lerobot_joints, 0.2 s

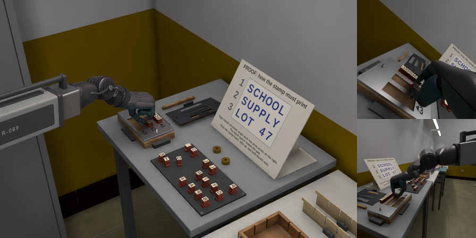R joints -25 81 46 -19 -36 29, 663 259 55, 18 5 -98, 97 13 18, 0, tips 15 37 121, 16 63 122, 7 33 70, -8 28 64, -17 31 57. Torso joints 693. Base. Camera 237 -1026 963, 32 76 -56, 91 -41 -4
{"j1.pos": -24.8, "j2.pos": 81.1, "j3.pos": 45.8, "j4.pos": -19.2, "j5.pos": -36.2, "j6.pos": 28.6, "grip.pos": 0, "thumb_x.pos": 14.9, "thumb_y.pos": 37.1, "thumb_z.pos": 120.8, "index_x.pos": 15.6, "index_y.pos": 63.0, "index_z.pos": 122.3, "middle_x.pos": 6.6, "middle_y.pos": 32.6, "middle_z.pos": 70.3, "ring_x.pos": -7.9, "ring_y.pos": 28.3, "ring_z.pos": 64.2, "little_x.pos": -17.2, "little_y.pos": 31.1, "little_z.pos": 56.6, "t1.pos": 692.8, "forward.pos": 0.0, "left.pos": 0.0, "turn_left.pos": 0.0}

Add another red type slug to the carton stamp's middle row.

{"j1.pos": -24.0, "j2.pos": 82.7, "j3.pos": 69.1, "j4.pos": -13.4, "j5.pos": -44.0, "j6.pos": 23.3, "grip.pos": 0, "thumb_x.pos": 16.7, "thumb_y.pos": 46.5, "thumb_z.pos": 117.3, "index_x.pos": 17.7, "index_y.pos": 48.5, "index_z.pos": 119.2, "middle_x.pos": 6.6, "middle_y.pos": 32.3, "middle_z.pos": 70.6, "ring_x.pos": -8.1, "ring_y.pos": 28.3, "ring_z.pos": 63.3, "little_x.pos": -16.7, "little_y.pos": 31.1, "little_z.pos": 57.3, "t1.pos": 692.6, "forward.pos": -0.1, "left.pos": 0.0, "turn_left.pos": 0.0}
